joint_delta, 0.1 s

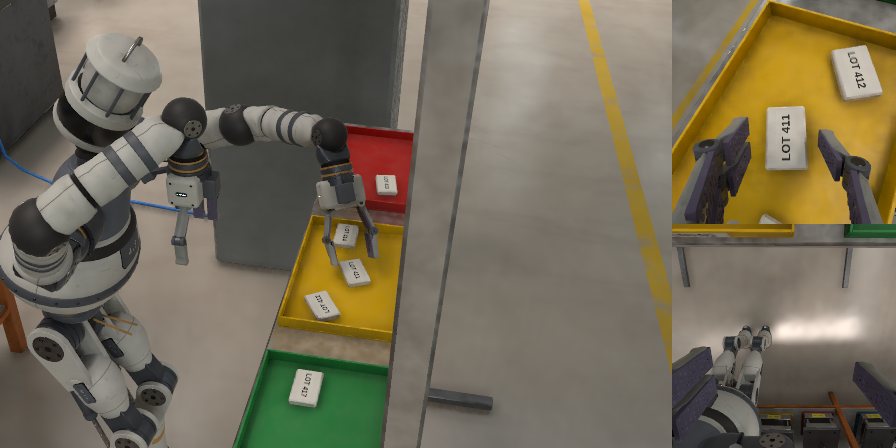R joints 170 40 64 83 -44 -115 42, 324 -245 1162, 0 0 -100, 0 -100 0, 120. L joints 126 -4 88 33 -63 -73 -27, 578 -81 1048, 31 -48 -82, -90 -43 -8, 65. Torso joints 417. Camera 706 -1255 1972, -11 80 -59, 99 16 4

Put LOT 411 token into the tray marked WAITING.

L488512490533496524514500
